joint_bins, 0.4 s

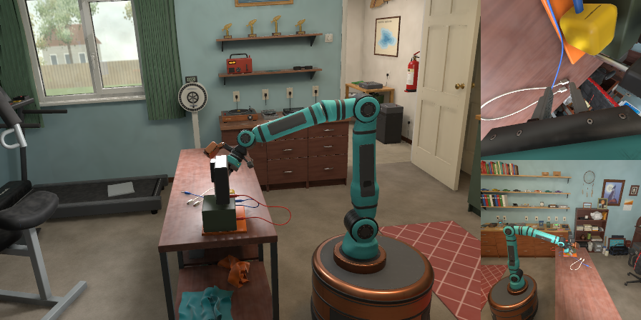R joints 4 -3 111 27 40 6, 738 20 102, 58 25 -77, 27 84 47, 32. Base. Camera 769 1656 734, -7 -95 -31, -99 9 -5

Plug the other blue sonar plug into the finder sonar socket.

121 150 99 28 139 220 73 128 128 128
